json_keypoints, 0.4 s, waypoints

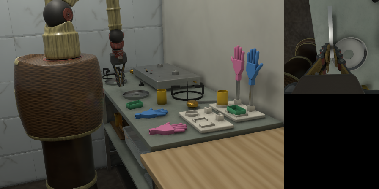R 301 345 901, 2 11 -99, 99 14 4, 11. Base. Camera 216 -1432 1322, 11 96 -27, 99 -13 -5
{"arm": {"points": [297.6, 331.7, 1020.4, 285.3, 342.5, 900.5, 315.8, 346.8, 901.7]}, "base": [0.0, 0.0, 0.000]}

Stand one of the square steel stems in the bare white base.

{"arm": {"points": [389.7, 250.8, 1066.6, 393.4, 239.6, 946.8, 413.2, 241.4, 948.9]}}
